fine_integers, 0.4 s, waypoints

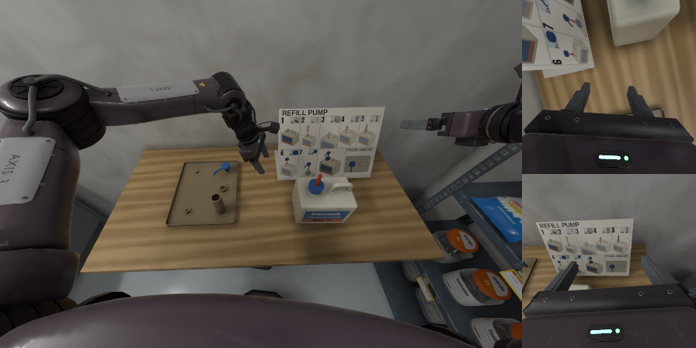R 545 -380 1242, 80 17 -57, 21 -98 0, 110. L 560 33 1039, 5 -35 -94, -98 16 -11, 64. Base. Camera 131 4 1512, 62 6 -78, 9 -100 0
54526,-37969,124228,-26863,-2791,-14012,11000,56011,3280,103915,18664,-22424,4469,6405,0,0,0

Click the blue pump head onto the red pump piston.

54557,-37977,124172,-26876,-2788,-13996,11000,61505,16333,99703,21195,-17624,6825,6405,-3,1,2
